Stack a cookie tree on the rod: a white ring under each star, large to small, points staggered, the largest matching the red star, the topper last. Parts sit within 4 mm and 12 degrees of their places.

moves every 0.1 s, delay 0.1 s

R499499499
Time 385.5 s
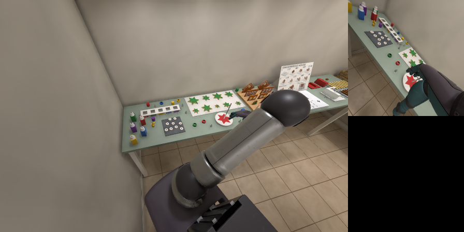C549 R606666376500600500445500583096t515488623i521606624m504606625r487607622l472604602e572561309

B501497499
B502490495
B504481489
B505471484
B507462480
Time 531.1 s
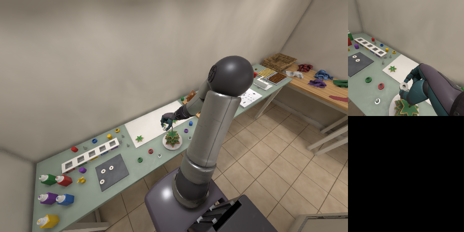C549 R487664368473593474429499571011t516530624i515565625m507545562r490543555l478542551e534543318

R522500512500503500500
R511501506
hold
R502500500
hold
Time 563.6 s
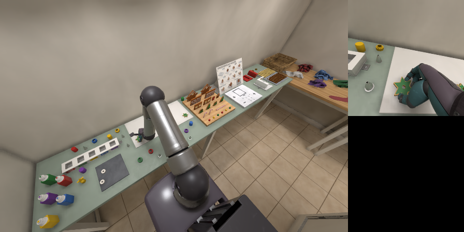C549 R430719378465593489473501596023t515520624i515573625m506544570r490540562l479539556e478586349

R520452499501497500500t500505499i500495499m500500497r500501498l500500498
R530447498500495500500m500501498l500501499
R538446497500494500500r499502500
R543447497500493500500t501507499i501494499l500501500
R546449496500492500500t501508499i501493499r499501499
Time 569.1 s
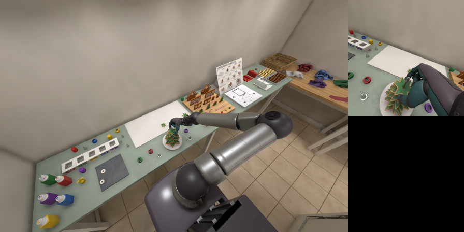C549 R497683374469593479444500583027t516518625i515576625m506544567r490542559l478541554e588589316

Ri500504500m500500505l501498503
Rt500498500m500500505
R500498499m500500504r500500502l501499503
R501489500l500500502e504501493
R501478500500499500500r500500502
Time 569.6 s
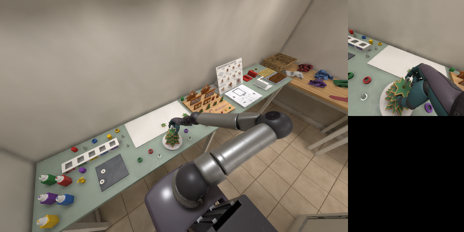C549 R497683374469593479444500583034t515513625i515580625m506543573r490542562l479539558e588589316

R494465496500498500500m500500501r500500502l500500501
R482457490500496500500l500500501
R465459482500494500500r500499501
R452467475500493500500r500499501e476465512
R443480471500492500500e466463522
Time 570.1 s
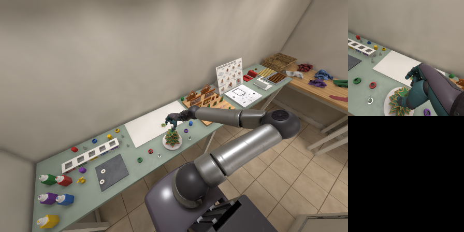C549 R490668371470593478440500580034t515513625i515580625m506543574r490541565l478539559e587583313

R439490468500492500500r500499501e457462529
R438499467500491500500
R438504467500491500500
R438508468500490500500
R438511468500490501500
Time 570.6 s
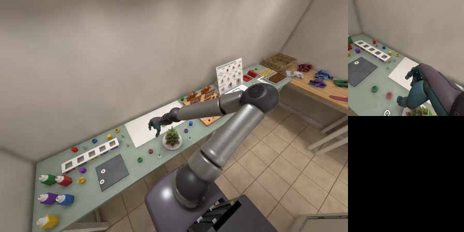C549 R464665357474593474430501572034t515513625i515580625m506543574r490540566l478539559e567566325

R439514468500489501500
R440516468500489501500
R440517468501489500500
R440519468501489500500
R440520469501489500500
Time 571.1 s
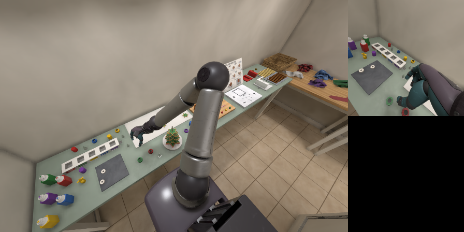C549 R438672343478593470420500560034t515513625i515580625m506543574r490540566l478539559e530555336

R441522468500489500500
R443524469501489500500
R444527469501489500500
R445529470501490500500
R446532470500490500500
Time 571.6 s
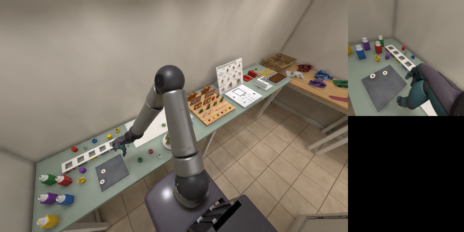C549 R416681332483593467412500547034t515513625i515580625m506543574r490540566l478539559e497559339

R447534472500491501500
R449537473500491501500
R451540474500492501500
R454542475500493500500
R462540479501495500500
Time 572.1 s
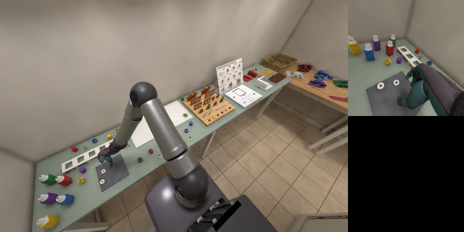C549 R391699318488593464406500533034t515513625i515580625m506543574r490540566l478539559e472575339

R470535483501496500500
R482524490
R491514494
R498506498
R500502499500500501500
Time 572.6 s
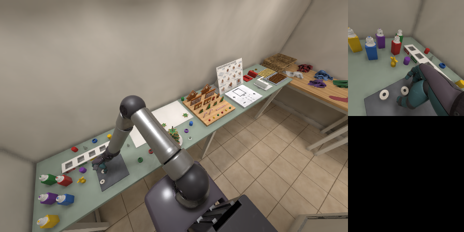C549 R381711313490593465404501529034t515513625i515580625m506543574r490540566l478539559e460589337

hold
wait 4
R502499500
R503498500
hold
hold
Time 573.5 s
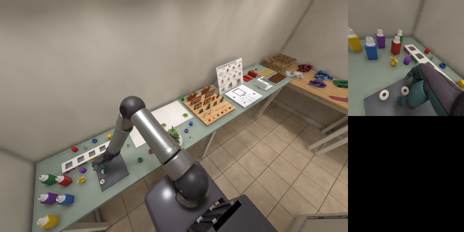C549 R381712313490593464404500528034t515513625i515580625m506543574r490540566l478539559e459590337

R502499500
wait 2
R501507503t500505500i500495500
R501515506
R501519507t500505500i500495500e499521508
R501516506t499504500i500496500e499517506
